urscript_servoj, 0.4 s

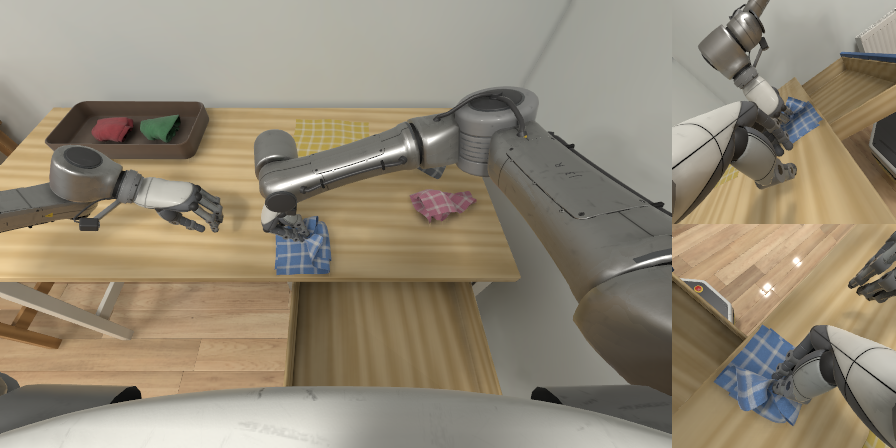R joints 78 17 -88 101 75 -73 5, 488 87 878, 6 -54 -84, -9 84 -54, 0, tips 17 41 135, 25 55 136, 6 53 135, -11 51 131. L joints 37 82 -69 101 -35 44 80, 481 295 923, 3 -25 -97, -9 96 -26, 19, tips 16 -33 134, 25 -68 136, 6 -68 135, -12 -69 131. Torso joints 773. Base. Head 0 56. Camera 127 4 1460, 56 0 -83, 0 -100 0
servoj([1.3557, 0.2973, -1.5403, 1.7636, 1.3040, -1.2719, 0.0808]) # right
rq_move(255) # right
set_thumb([0.017, 0.041, 0.135]) # right
set_index([0.025, 0.055, 0.136]) # right
set_middle([0.006, 0.053, 0.135]) # right
set_ring([-0.011, 0.051, 0.131]) # right
servoj([0.6525, 1.4293, -1.2083, 1.7591, -0.6036, 0.7667, 1.3934]) # left
rq_move(208) # left
set_thumb([0.016, -0.033, 0.134]) # left
set_index([0.025, -0.068, 0.136]) # left
set_middle([0.006, -0.068, 0.135]) # left
set_ring([-0.012, -0.069, 0.131]) # left
set_torso([0.773])
set_base([0.000, 0.000, 0.0000])
set_head([0.0013, 0.9759])

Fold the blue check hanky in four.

servoj([1.3715, 0.1932, -1.5781, 1.6520, 1.3170, -1.3184, 0.0677]) # right
set_thumb([0.019, 0.058, 0.129]) # right
set_index([0.022, 0.045, 0.133]) # right
set_middle([0.006, 0.050, 0.133]) # right
rq_move(207) # left
set_base([0.000, 0.000, -0.0002])
